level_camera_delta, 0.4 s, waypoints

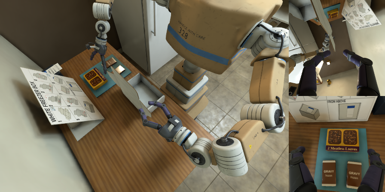R -349 630 548, -38 81 -44, -66 9 74, 126, tips 0 -90 136, 0 89 137. L -28 470 188, -72 12 69, -69 -26 -68, 34, tips 0 25 146, 0 -25 146. Base. Camera 1574, -7 89 45, 100 8 0

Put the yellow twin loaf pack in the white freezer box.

R469505493509501506500t500492494i500509494 L500500500500500500501t500500500i500500500
